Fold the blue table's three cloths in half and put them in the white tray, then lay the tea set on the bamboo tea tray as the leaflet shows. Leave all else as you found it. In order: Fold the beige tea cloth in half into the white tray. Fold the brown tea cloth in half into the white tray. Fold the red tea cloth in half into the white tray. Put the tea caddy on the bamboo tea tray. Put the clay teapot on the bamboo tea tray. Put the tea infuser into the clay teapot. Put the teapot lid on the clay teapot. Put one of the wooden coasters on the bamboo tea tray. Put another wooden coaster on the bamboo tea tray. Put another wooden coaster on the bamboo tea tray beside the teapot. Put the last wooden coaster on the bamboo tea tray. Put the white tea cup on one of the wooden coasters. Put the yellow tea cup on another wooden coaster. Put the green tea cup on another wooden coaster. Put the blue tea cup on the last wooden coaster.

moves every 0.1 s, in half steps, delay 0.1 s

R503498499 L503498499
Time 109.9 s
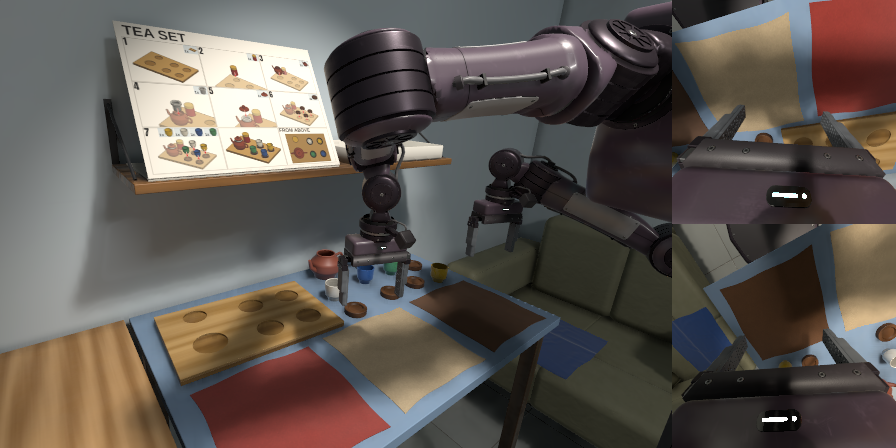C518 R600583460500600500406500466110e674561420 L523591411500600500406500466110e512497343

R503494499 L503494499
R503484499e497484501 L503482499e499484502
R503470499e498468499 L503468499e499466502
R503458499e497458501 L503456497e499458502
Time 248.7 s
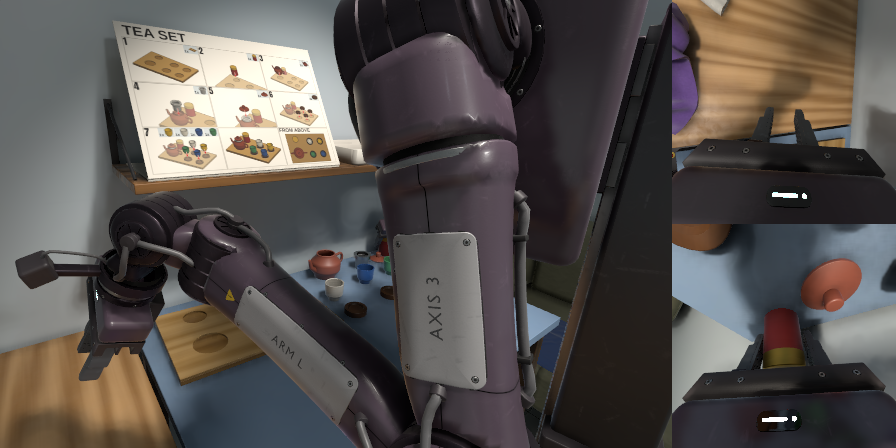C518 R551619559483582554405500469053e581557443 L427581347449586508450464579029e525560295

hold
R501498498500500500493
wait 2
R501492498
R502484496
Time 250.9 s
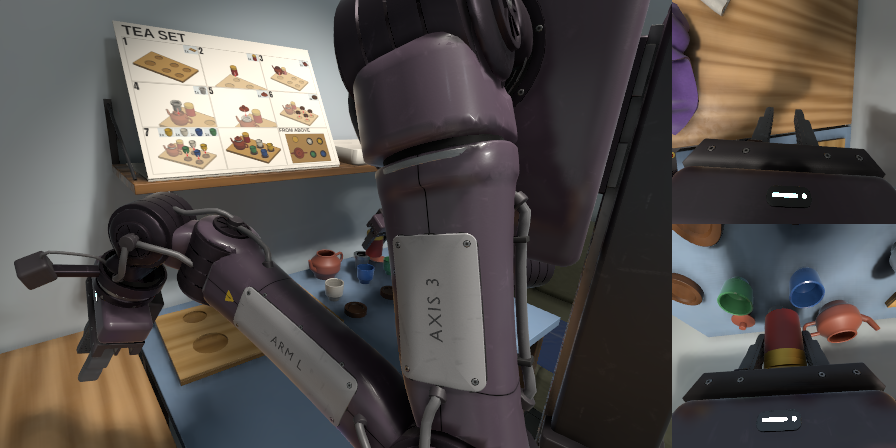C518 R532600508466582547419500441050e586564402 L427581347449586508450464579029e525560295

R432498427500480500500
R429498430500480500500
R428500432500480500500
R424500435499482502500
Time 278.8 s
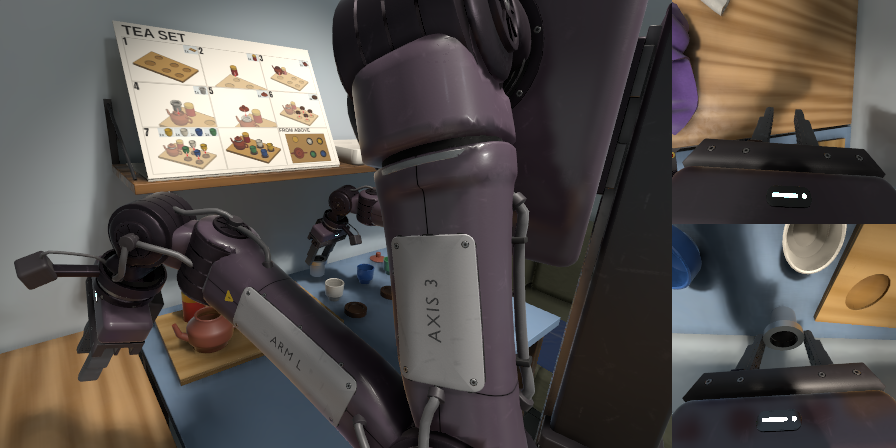C518 R491608494468591528435500424056e578564422 L427581347449586508450464579029e525560295

R437492427500480500500
R443492428500480500500
R451492425500482500500
R460488418499482502500
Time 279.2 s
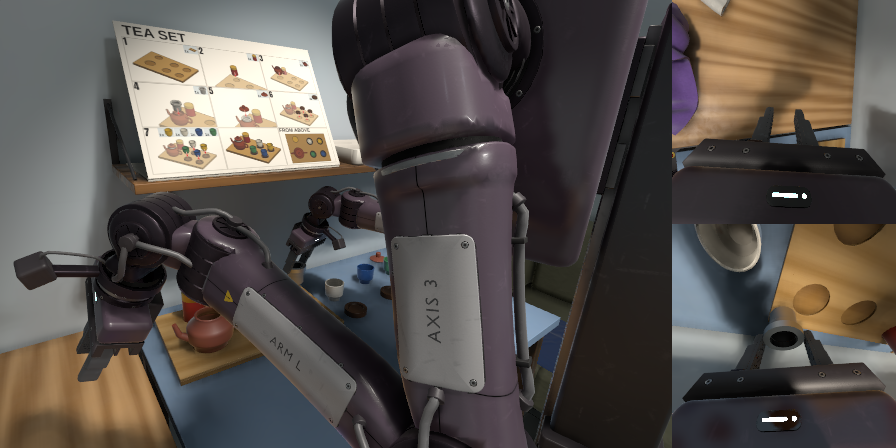C518 R477607478464591523447500415056e575563422 L427581347449586508450464579029e525560295

R470486412499480502500
R480484405500480500500
R482482404500482500500
R481482408500482500500
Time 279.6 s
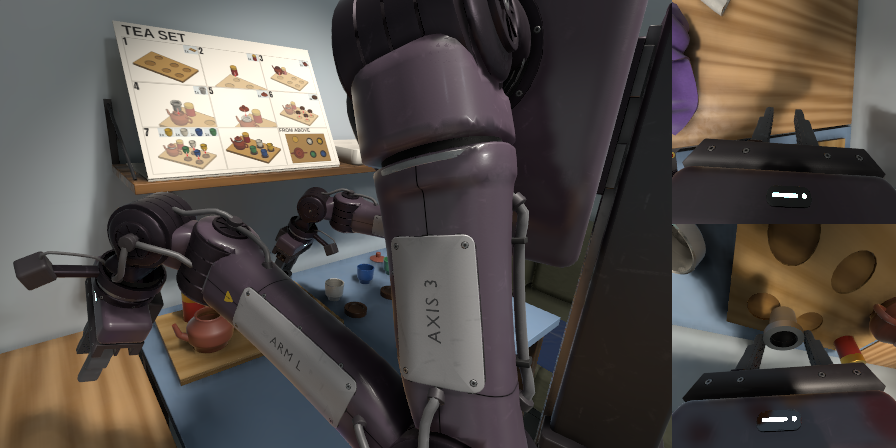C518 R470604458461590517460500408056e576564420 L427581346449586508450464579029e525560295

R476478412500482500500
R473474420498484499500
R469470424497484501500
R465468427499486502500
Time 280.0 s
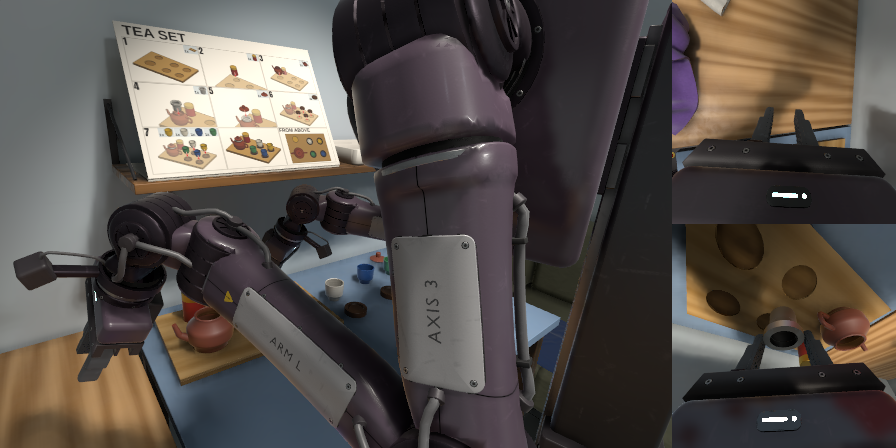C518 R464599439460591512472500404056e575564418 L427581347449586508450464579029e525560295

R464468433500486500500
R461472441500488500500
R455478449500490500500
R449484457500492500500
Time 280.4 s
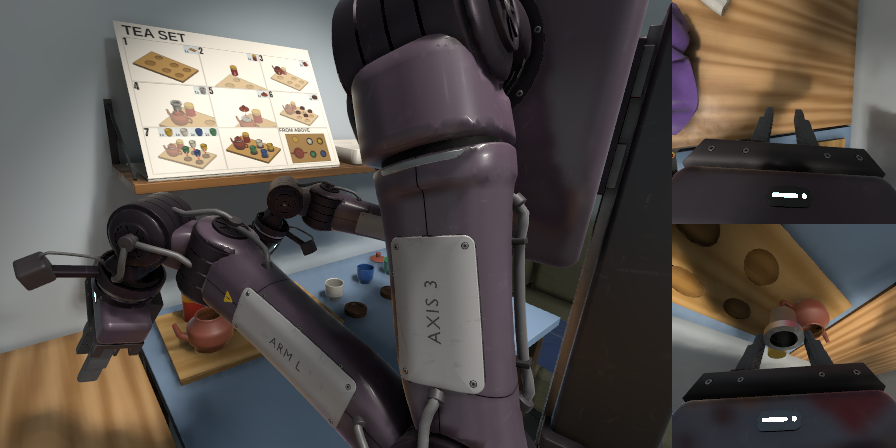C518 R455593425458591508482500402056e567563418 L427581346449586508450464579029e525560295

R446488464499492502500
R447492471499494502500
R459496479
R475500487
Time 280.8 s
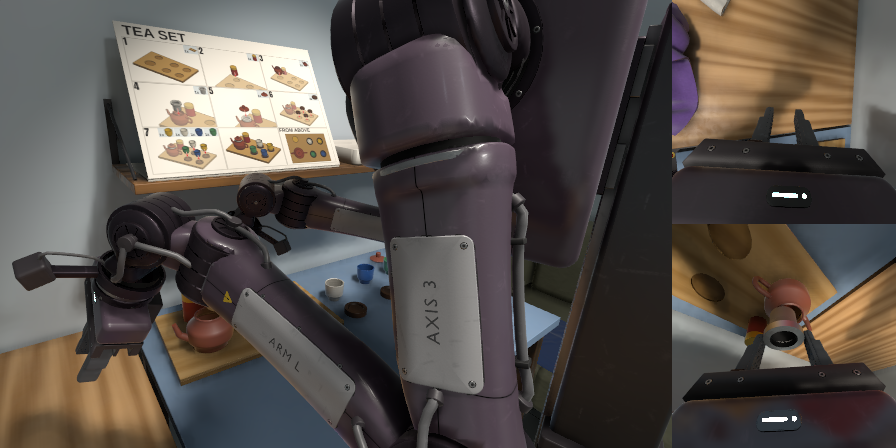C518 R443591417458591506487500401056e556560417 L426581346449586508450464579029e525560295

R490504493
R497506497
R500504500
R502502501500498500500
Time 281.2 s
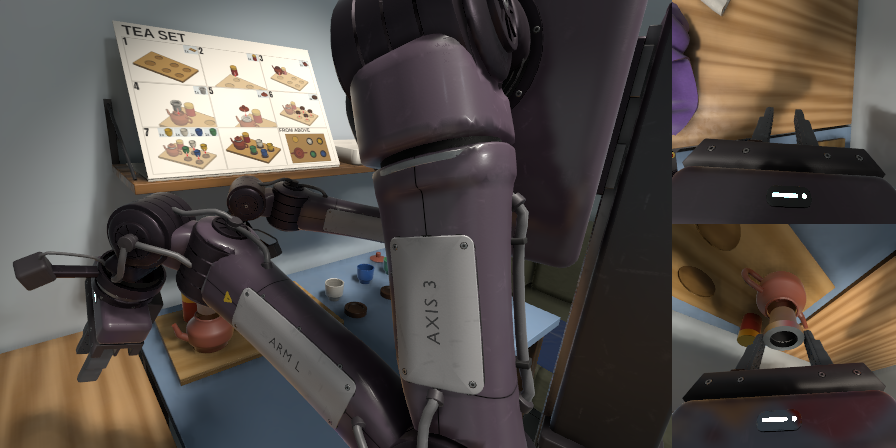C518 R440592416458591506487500401056e552558417 L427581346449586508450464579029e525560295

hold
hold
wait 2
R505498502
hold
